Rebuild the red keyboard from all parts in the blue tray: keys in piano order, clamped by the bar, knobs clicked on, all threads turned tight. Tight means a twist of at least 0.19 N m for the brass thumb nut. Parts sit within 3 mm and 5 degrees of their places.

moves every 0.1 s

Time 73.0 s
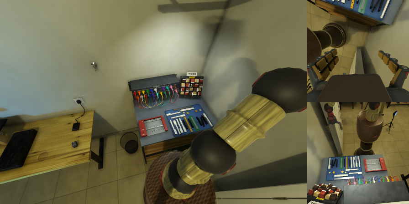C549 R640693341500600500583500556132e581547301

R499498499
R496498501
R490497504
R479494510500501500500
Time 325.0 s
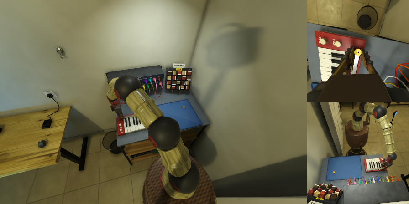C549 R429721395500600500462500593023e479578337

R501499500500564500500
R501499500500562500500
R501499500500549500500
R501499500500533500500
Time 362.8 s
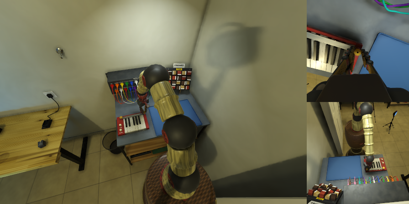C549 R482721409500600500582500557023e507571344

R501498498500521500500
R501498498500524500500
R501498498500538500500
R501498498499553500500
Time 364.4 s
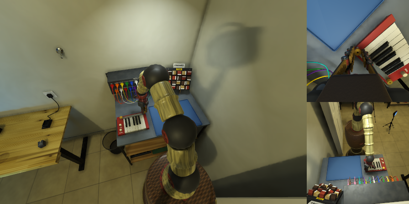C549 R482721408500600500456500410023e507571344

R501498498500521500500
R501498499500521500500
R501498499499523500500
R501498499499521500510
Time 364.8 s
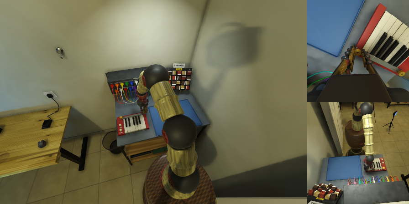C549 R482721409500600500428499431023e507571344

R501498498500506500506
R501498498500485500500
R501498498500461500500
R501498500500445500500
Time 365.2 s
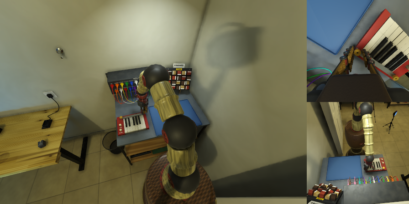C549 R482720408500600500451500413029e507571344

R500499500500437500500
R500499499500436500500
R500498499500435500500
R501498499500435501500
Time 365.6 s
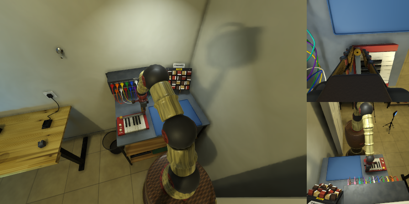C549 R482721408501600500537499407029e507571344

R501498500500436501500
R501499499500436501500
R501498500501435500500
R501498499500435500500
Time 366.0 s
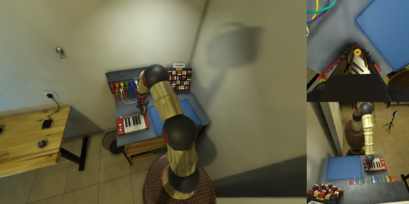C549 R482721409500600500595500470029e507571344

R500498499500436500500
R500499499500436501500
R500499500500435501500
R501498500500435500500
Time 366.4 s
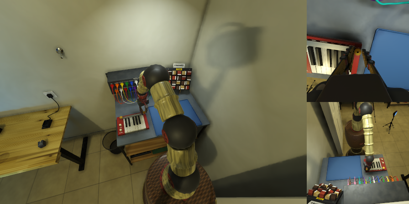C549 R482721409500600500589500545029e507572344

R500498499500435500500
R500498499501436500500
R500498499500436501500
R501498499500436501500
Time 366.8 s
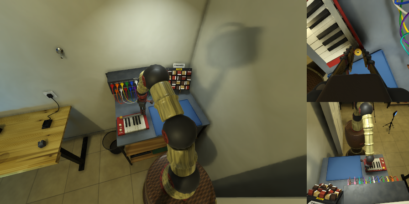C549 R482720409500600499510501599029e507571344

R500499499500435501500
R500499499501435500500
R500498499501435500500
R500498499500436500500
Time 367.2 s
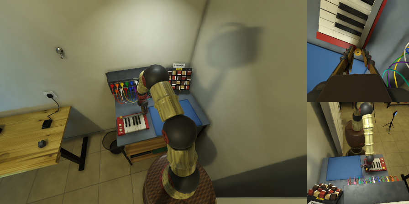C549 R482720409500600500429500570029e507572344

R500498499500436500500
R500499499500438501491
R501498499500450501500
R501498498500465500500
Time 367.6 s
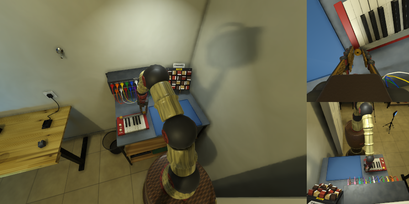C549 R482720409500600499400500502029e507572344

R501498499500482500500
hold
hold
hold
hold
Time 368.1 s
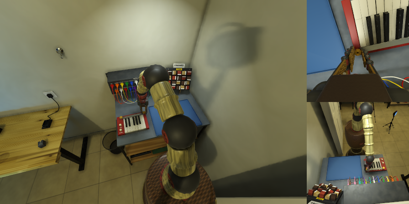C549 R482720409500600499400500491024e507572344

R501499499501500500495
hold
hold
R501499499500510500500
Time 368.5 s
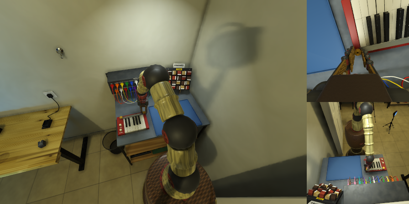C549 R482720409500600500400500491023e507571344

R501499499500522500500
R501499499500540500500
R501499499499554500500
R501499499499563500500
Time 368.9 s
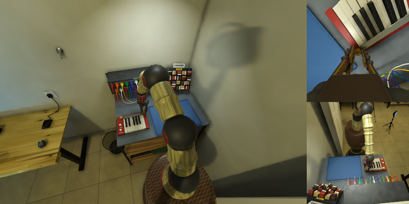C549 R482720409500600500408500539023e507571344

R501499499499565499500
R502499499500565499500
R502499499500562499500
R502499499500548500500
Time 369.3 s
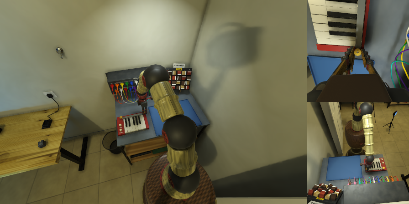C549 R482721409500600500472500596023e507571344

R502499498500533500500
R501499498500523500500
R501499498499521499500
R501499498499521500500
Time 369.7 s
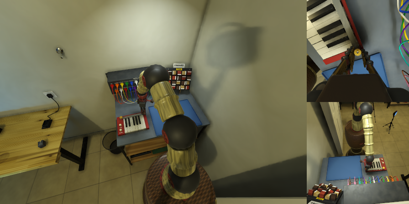C549 R482721409500600500511500599023e507571344

R501499498500524500500
R501499498500538500500
R501499498499553499500
R501499498499562500500
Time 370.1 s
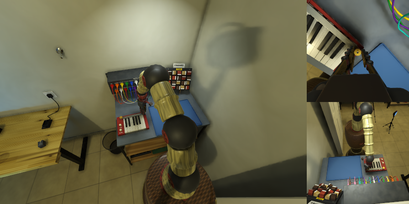C549 R482721409500600500549500587023e507572344

R501499498499561500500
R501499498500548500500
R501499498500533500500
R501499498500524500500
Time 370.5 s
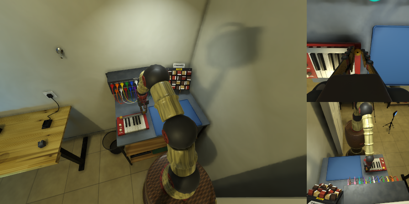C549 R482721409500600500596500527023e507571344

R501499498500522500500
R501499498499521500500
R501499498499524500500
R501499498499537499500
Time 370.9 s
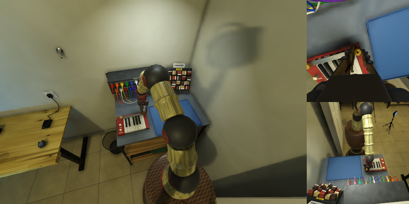C549 R482721409500600500600500496023e507571344

R500499498500553499500
R500499498500562499500
R500499498500564500500
R500499498500565500500
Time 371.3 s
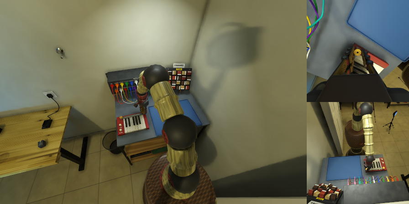C549 R482721409500600500568500427023e507571344

R500499498500565500500
R500499499500565500500
R500499499500564500500
R500499499500564500500
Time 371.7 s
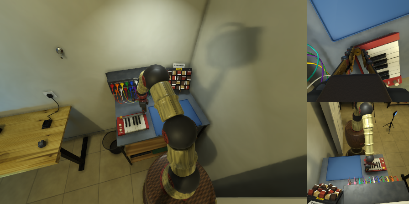C549 R482721409500600500497500400023e507571344

R500499499500562500500
R501499499499550500500
R501499499499533500510
R501499499500508500506
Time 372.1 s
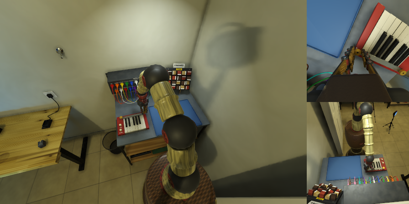C549 R482721409500600500426500433023e507572344

R501499499500485500500
R501499499500462500500
R501498499500446500500
R500498499500437500500
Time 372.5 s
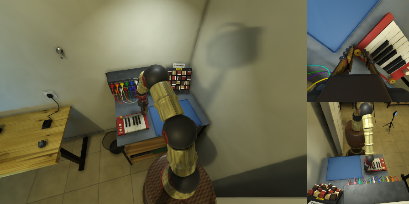C549 R482721408500600500460500408029e507572344

R500498499500435500500
R500498500500435501500
R501498500500436501500
R501498499500436501500
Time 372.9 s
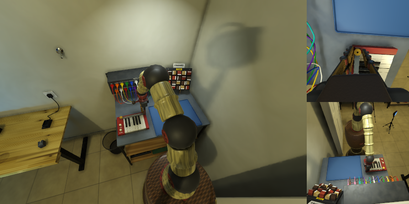C549 R482721409500600500536500407029e507572344

R501498499500435500500
R501498499500435500500
R501498500500436500500
R501499499500436501500
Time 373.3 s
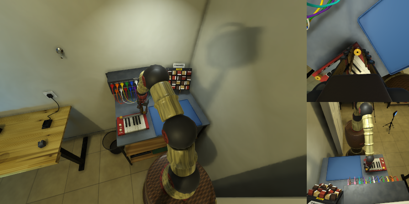C549 R482721409500600499598499480029e507572344

R500499499500435501500
R500498499500435501500
R500498500501435500500
R500498500501436500500
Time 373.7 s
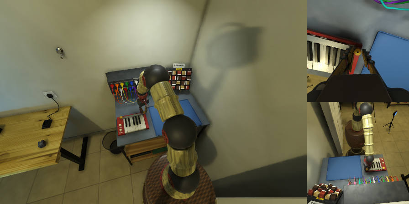C549 R482721409500600500577500564029e507572344

R500499499500436500500
R500498499500436501500
R501499499500435501500
R501498499500435500500
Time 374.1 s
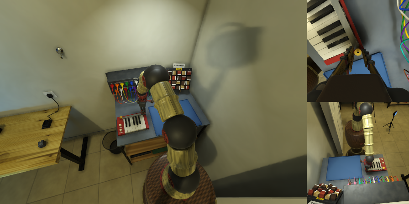C549 R482721409500600500499500600029e507572344

R500498499501435500500
R499498499501436500500
R500499498500436501500
R500498499500435500500
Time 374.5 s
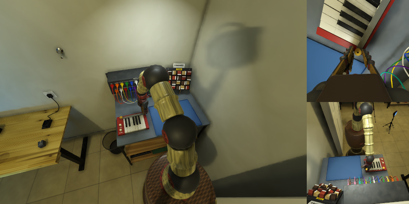C549 R482721409500600500422500562029e507572344

R501498499500438500491
R500498499500450500500
R501499499500466501500
R501499499500482501500
